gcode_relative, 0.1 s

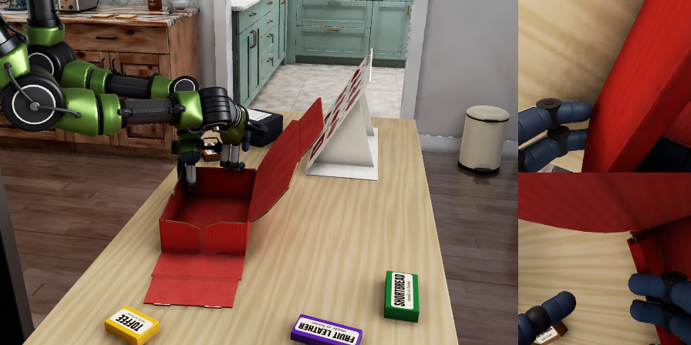R 525 172 90, 11 39 -91, -24 -88 -41, 40, tips 0 -31 129, 12 26 129, -12 27 129. L 396 131 17, -8 -5 -100, 33 -94 2, 7, tips 0 9 126, 12 -18 131, -12 -12 130. Base. Camera 669 -1036 600, -8 91 -41, 100 9 0

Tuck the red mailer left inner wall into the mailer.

T1 G91 G1 X0.0 Y0.0 Z0.0 A0.0 B0.0 C0.0 S57.6
T1 M100 (index) 0.0 0.9 -0.1
T2 G91 G1 X0.0 Y0.0 Z0.0 A0.0 B0.0 C0.0 S34.6
T2 M100 (thumb) 0.0 3.7 0.2
T2 M100 (index) 0.0 2.3 -0.5
